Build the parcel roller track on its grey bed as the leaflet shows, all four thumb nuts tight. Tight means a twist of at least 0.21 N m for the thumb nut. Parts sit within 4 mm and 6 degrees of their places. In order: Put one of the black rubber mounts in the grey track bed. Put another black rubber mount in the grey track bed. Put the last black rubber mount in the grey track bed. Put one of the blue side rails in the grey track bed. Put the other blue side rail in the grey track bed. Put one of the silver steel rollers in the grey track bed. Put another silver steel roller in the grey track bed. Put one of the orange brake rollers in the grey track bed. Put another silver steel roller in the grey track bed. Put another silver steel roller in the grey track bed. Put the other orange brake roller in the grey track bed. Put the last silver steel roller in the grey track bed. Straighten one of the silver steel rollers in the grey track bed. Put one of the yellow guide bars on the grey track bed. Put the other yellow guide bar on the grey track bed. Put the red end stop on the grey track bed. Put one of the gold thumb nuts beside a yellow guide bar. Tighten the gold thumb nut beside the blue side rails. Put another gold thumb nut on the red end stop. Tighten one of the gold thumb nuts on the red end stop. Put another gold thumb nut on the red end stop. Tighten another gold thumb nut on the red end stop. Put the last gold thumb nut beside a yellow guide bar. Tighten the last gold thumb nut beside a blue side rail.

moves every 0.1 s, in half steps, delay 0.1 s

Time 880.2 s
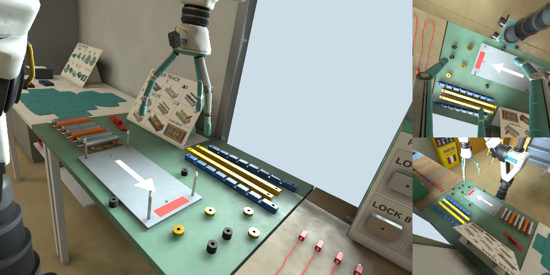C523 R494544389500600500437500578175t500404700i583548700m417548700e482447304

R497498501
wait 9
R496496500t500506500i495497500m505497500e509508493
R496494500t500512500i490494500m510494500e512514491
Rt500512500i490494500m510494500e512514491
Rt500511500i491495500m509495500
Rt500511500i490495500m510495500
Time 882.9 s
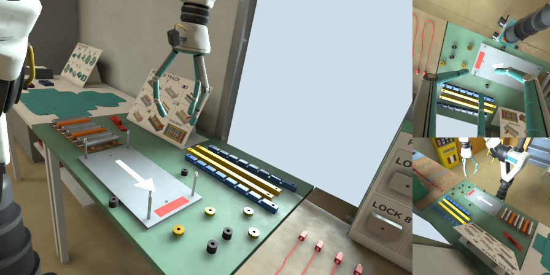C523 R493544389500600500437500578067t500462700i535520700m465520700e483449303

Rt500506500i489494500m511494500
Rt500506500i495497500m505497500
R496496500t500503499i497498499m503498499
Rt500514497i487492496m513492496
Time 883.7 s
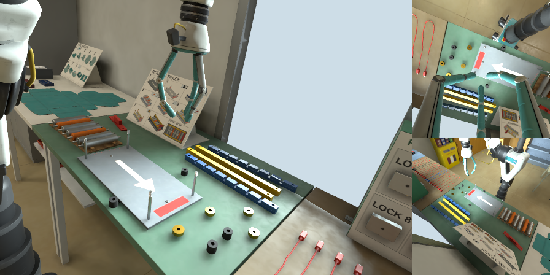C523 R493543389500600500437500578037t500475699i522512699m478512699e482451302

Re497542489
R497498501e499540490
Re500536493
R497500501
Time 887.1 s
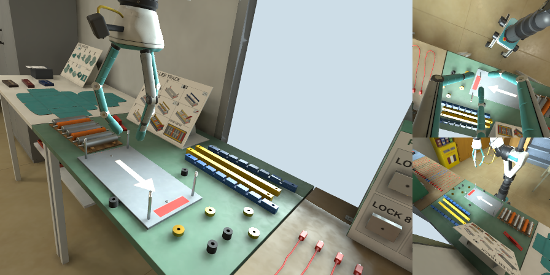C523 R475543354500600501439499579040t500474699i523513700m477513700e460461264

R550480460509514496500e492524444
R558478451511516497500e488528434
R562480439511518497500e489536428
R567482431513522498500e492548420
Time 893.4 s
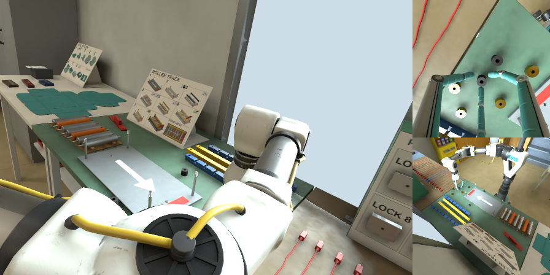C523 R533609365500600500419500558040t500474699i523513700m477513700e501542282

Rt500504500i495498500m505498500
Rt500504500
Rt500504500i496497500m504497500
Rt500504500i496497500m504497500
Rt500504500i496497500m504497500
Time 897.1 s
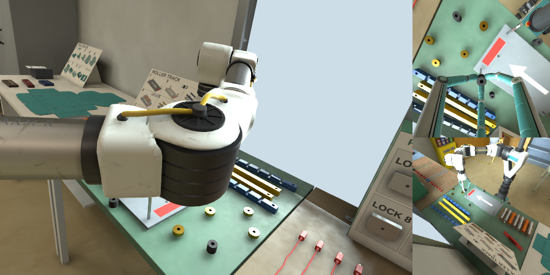C523 R508583400500600500419500558018t500485699i514507699m487508699e502529313

R498508499
R498508499
R497508501t500508498i485493495m514493495
R497508501
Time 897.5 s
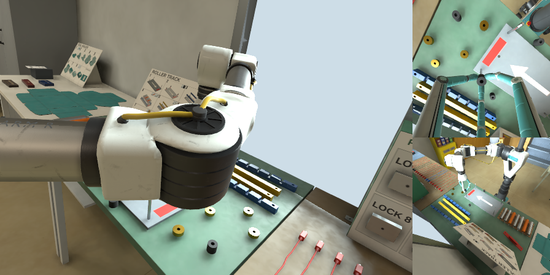C523 R508585400500600500419500558018t500485699i514507699m487508699e502530313

R497508501
R497506501
hold
hold
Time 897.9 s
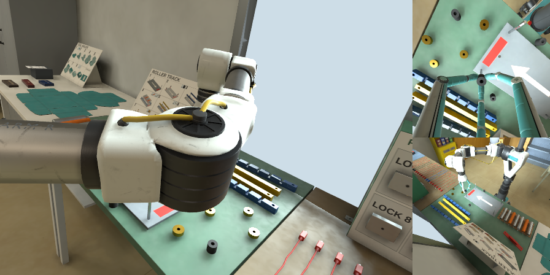C523 R508587400500600500419500558018t500484699i513508699m487508699e502531313

hold
R497520501
R497542501
R498564499
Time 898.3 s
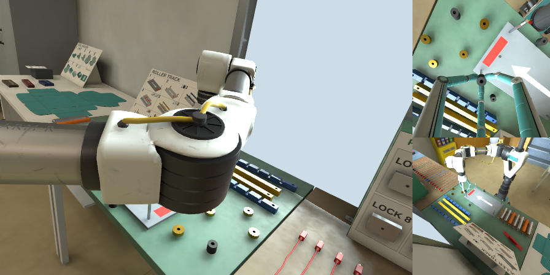C523 R508590400500600500419500558018t500484699i513508699m487508699e502532313

R498570499
R496568500
R496562500
R497546501
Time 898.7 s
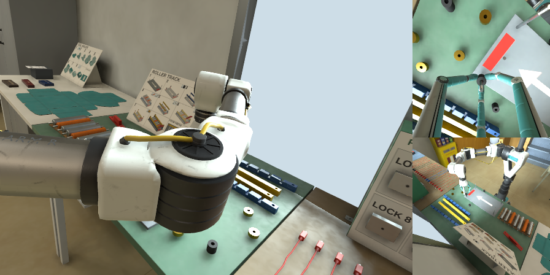C523 R508603400500600500419500558018t500484699i513508699m487508699e502538312

R497532501
hold
hold
hold
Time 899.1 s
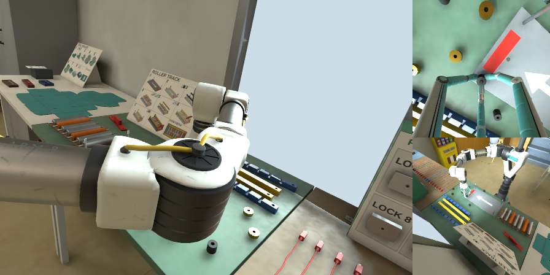C523 R508607400500600500419500558018t500484699i513508699m487508699e502540311

hold
Rt500504499i492496498m507497498
Rt500500501i500500501m500500501
Rt500499500i501500500m499500500
Rt500498500i501501500m499501500
Rt500498499i502501499m498501499
Rt500497500i502501500m498502500
Rt500495500i506503500m494503500
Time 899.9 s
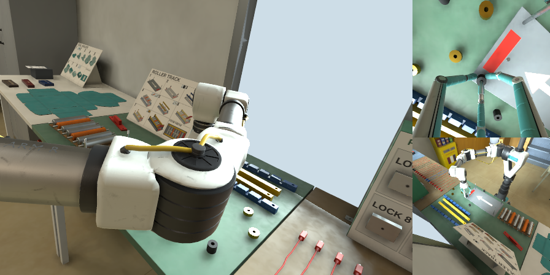C523 R508607400500600500419500558025t500481699i516509700m484509699e502540311

Rt500495500i505503500m495503500
hold
hold
Rt500499501
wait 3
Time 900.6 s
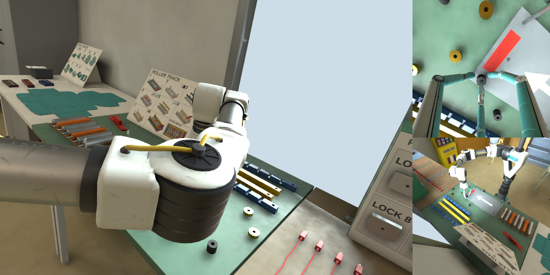C523 R508607400500600500419500558036t500475700i521512700m479512699e502540311

R497476501
R498452499t500498500i502501500m498501500
R497418498
R497394493
R501376487
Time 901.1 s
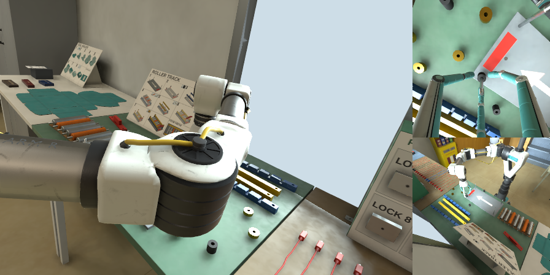C523 R508598400500600500419500558040t500473700i523513700m477513699e502535312

R506372475
R512382456e501436471
R519402437e501434447
R528440414
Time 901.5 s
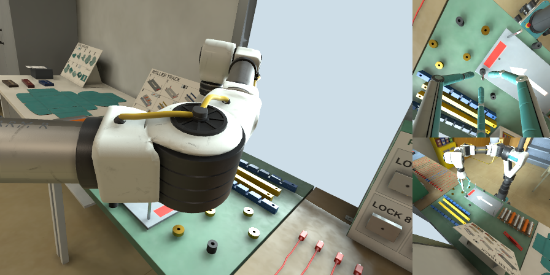C523 R510577394500600500419500558040t500473700i523513700m477513699e502524307

R533476399
R535518391
R535546391
R533566394
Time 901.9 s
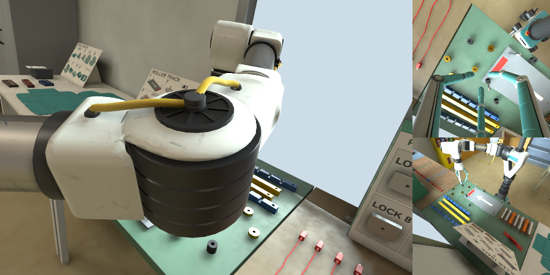C523 R516574376500600500419500558040t500473700i523513700m477513699e502524289

R531576402
R527580413
R522578429
R515564448
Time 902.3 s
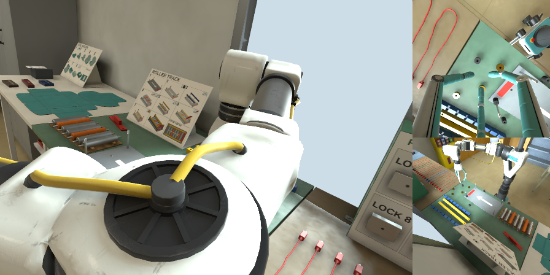C523 R521588359500600500419500558040t500473700i523513700m477513699e499531273

R508548467
R503526483
hold
R498502499
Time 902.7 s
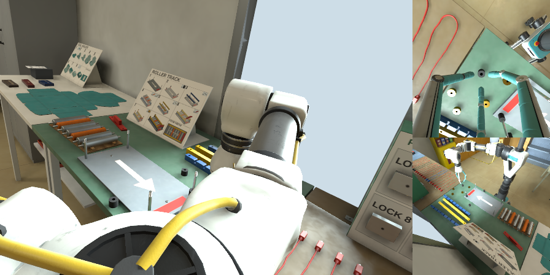C523 R523596353500600500419500558040t500473700i523513700m477513699e498533268

hold
hold
hold
hold
R495516501
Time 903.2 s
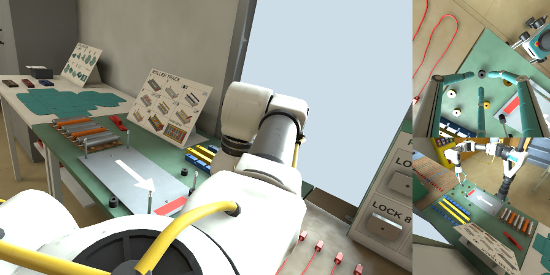C523 R523596353500600500419500558040t500473700i523513700m477513699e498533268

R495534501
R495548501
R497546501
R497542501
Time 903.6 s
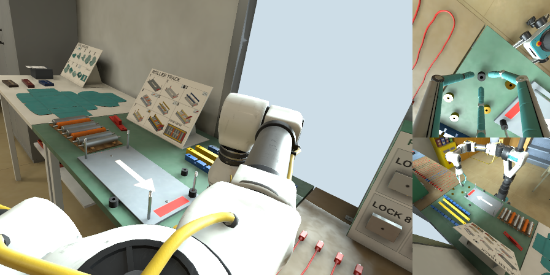C523 R523604353500600500419500558040t500473700i523513700m477513699e498536268

R497534501
R497522501
hold
hold
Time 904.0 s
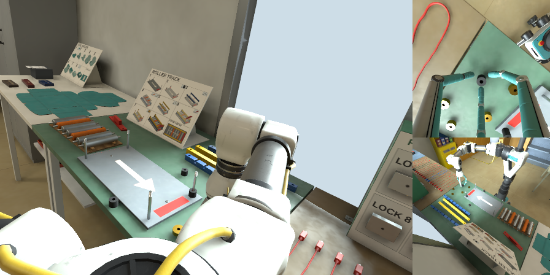C523 R523609353500600500419500558040t500473700i523513700m477513699e498538268

Rt500504500i497499500m502499500
Rt500506500i495498500m504498500
Rt500506500i495497500m504498500
Rt500506500i496497500m504498500
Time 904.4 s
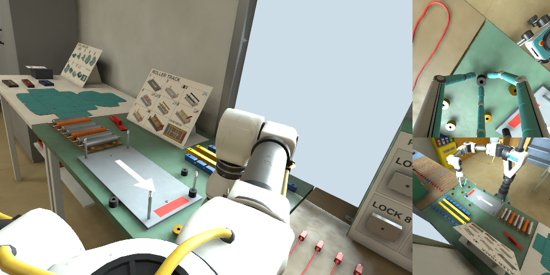C523 R523609353500600500419500558031t500479700i519511700m480511699e498538268

Rt500506500i496497500m504498500
Rt500506500i495497500m504498500
Rt500506500i495498500m504498500
Rt500501500i499500500m504497500
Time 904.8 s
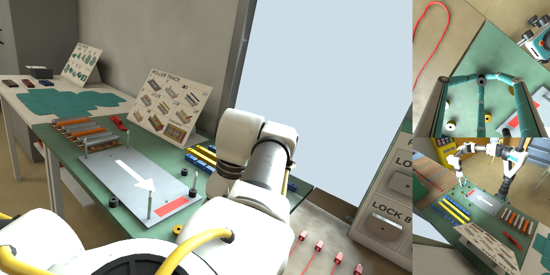C523 R523609353500600500419500558021t500485700i515509700m484510700e498538268

Rt500505498i495497498m505497498
Rt500509497i490493496m510494496
Rt500509497i489493496
hold
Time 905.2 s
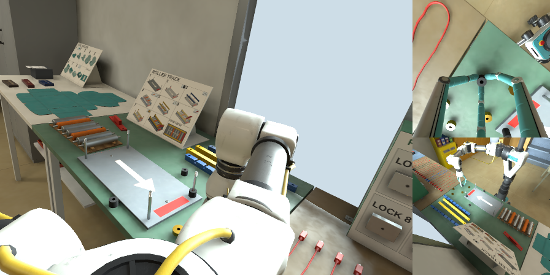C523 R523609353500600500419500558019t500486700i514508700m485509699e498538268

hold
Rm510494496
Rt500508497
hold
Ri489493496m511494496
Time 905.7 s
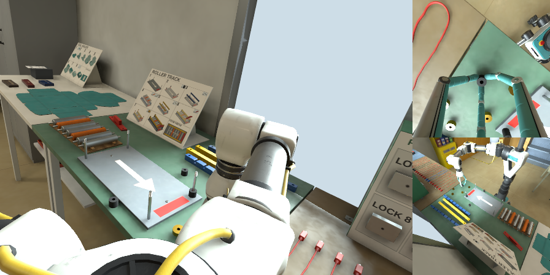C523 R523609353500600500419500558018t500487699i514508700m485509699e498538268

hold
Rm511493496
Rt500509497i488493495
R498494499m512493496
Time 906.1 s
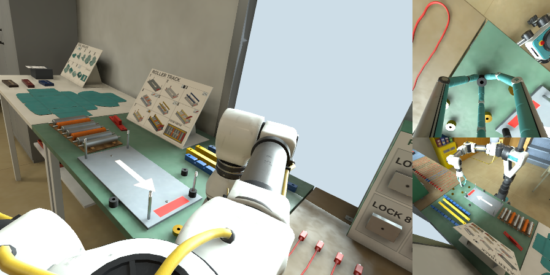C523 R523609353500600500419500558018t500487699i514508699m485509699e498538268

R498480499e499488497
R495464501i488492495m513493495
R480450506
R460446513t500510497
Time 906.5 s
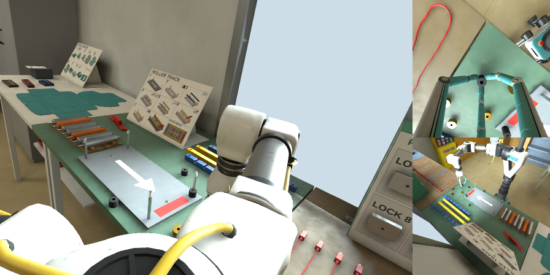C523 R523605353500600500419500558018t500487699i513508699m485509699e498535268

R434440524i487493495m514492495
R416438531
R402438534i486492495
R396440538
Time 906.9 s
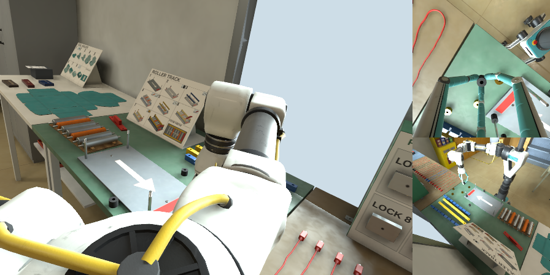C523 R511595358500600500419500558018t500487699i513508699m485509699e499532271

R394444537
R394448537
R402456534e509482540
R414466530e507482539
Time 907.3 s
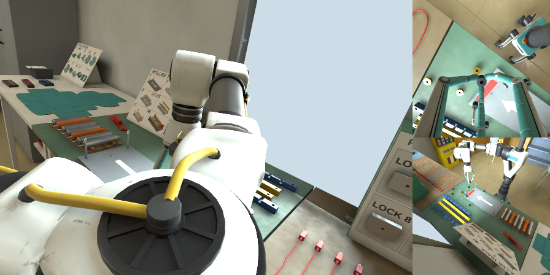C523 R493586365500600500419500558018t500487699i513508699m485509699e501529280

R433482523
R450494517
R472500509
hold
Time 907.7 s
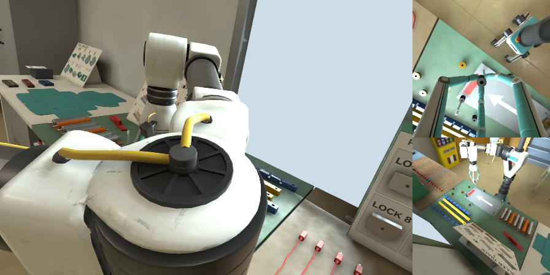C523 R482583369500600500419500558018t500487699i513508699m485509699e502527285

hold
hold
hold
hold
hold
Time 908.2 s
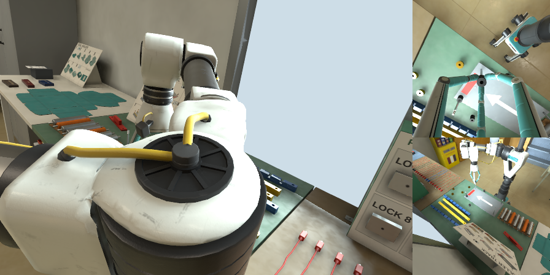C523 R481583369500600500419500558018t500487699i513508699m485509699e502527285

R497500501
R497504501
R499508502
R497508501
R497508501
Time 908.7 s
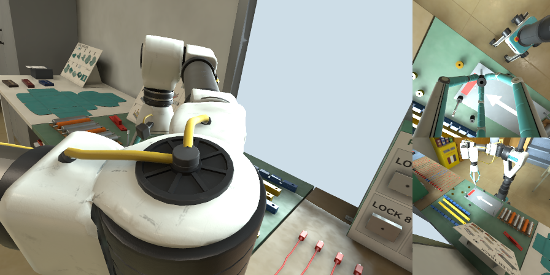C523 R482584369500600500419500558018t500487699i513508699m485509699e502528285

R497510501
R497510501
R497510501
R497506501
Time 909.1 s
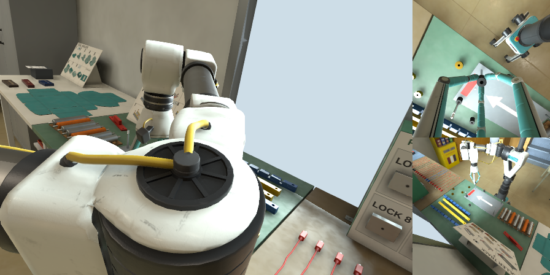C523 R482587369500600500419500558018t500487699i513508699m485509699e502529285

hold
hold
hold
R496520500
R496542500
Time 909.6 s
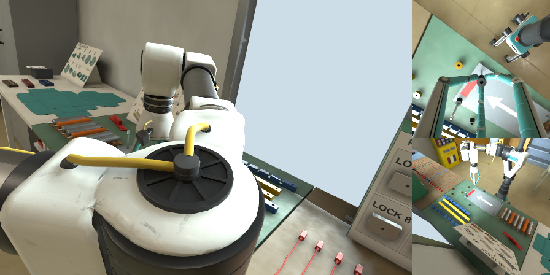C523 R482588369500600500419500558018t500487699i513508699m485509699e502529285

R497562498m515493495
R498568499
R497568501
R497562501
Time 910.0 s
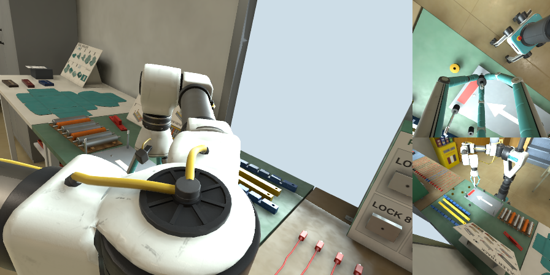C523 R482600369500600500419500558018t500487699i513508699m485509699e502535284

R497548501
R497532501
hold
hold
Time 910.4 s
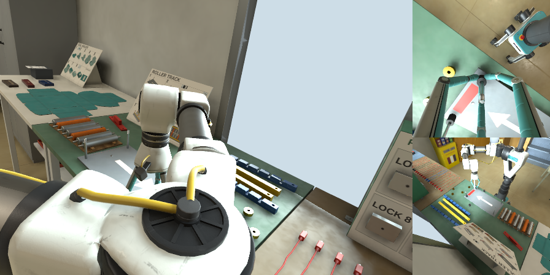C523 R482607369500600500419500558018t500487699i513508699m485509699e502538283

hold
Rt500507498i489495496m511494496
Rt500502499i496498499m504498499
Rt500499500i501500500m499500500
Rt500499500i501500500m499501500
Rt500498500i502501500m499501500
Rt500498500i502501500m498501500
Rt500493500i505503500m495503500
Rt500492500i505503500m495503500
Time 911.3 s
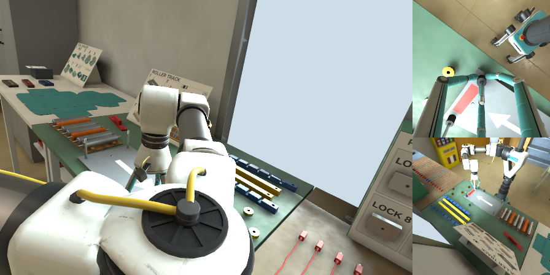C523 R482607369500600500419500558025t500483699i516509699m482511699e502538283

Rm497501500
hold
hold
hold
R497480501
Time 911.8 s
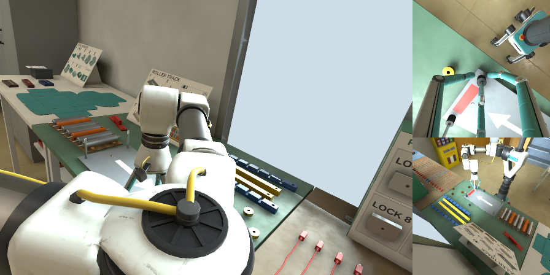C523 R482607369500600500419500558036t500476699i521512699m478512699e502538283

R497458501e500478496
R497428501
R496410500
R496406500
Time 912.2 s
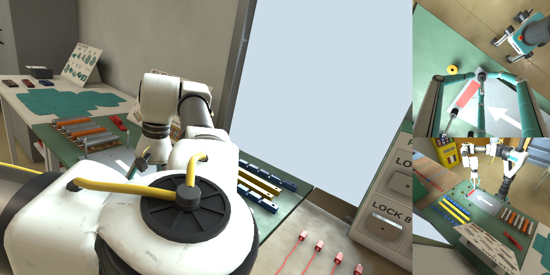C523 R482597369500600500419500558036t500476699i521512699m478512699e502533284

R495414501t500498500i502501500m499501500
R485432505500496500500
R470452510500490500500t500498500
R446474519500478500500
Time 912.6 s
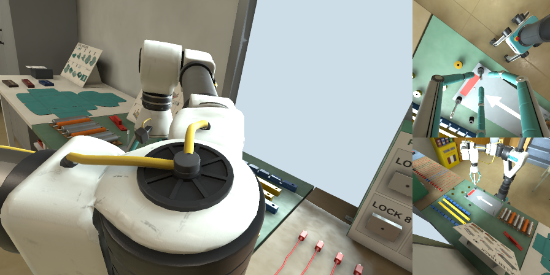C523 R480584370500600500417500556039t500474699i523513700m477513699e502528286

R425490527498468499500
R409508534498462499500
R403524537500460500500
R410542532500464500500e500512558
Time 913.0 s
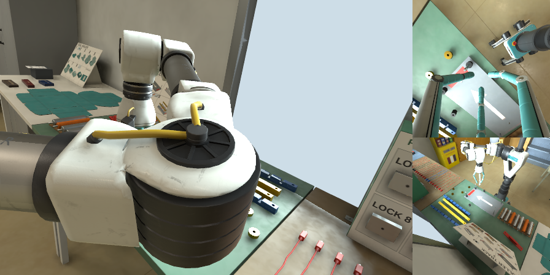C523 R466585376500600500407500538040t500474699i523513700m477513699e503528298

R426552526500470500500e498520550
R450550517500480500500
R470544510502488501500
R488526504
